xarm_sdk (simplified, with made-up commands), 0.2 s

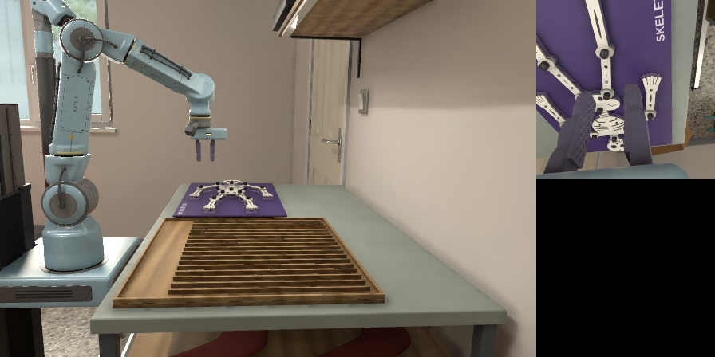R 388 136 1017, 1 0 -100, -100 -1 -1, 28. Base. Camera 495 -1087 1173, 8 98 -18, 100 -7 2
arm.set_servo_cartesian([388.4, 135.6, 1017.0, -179.6, -0.1, -89.5])
arm.set_gripper_position(329)
base.move(0.0, 0.0, 0.0)

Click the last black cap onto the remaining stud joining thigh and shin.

arm.set_servo_cartesian([382.3, 134.0, 1026.9, -179.8, -0.1, -89.5])
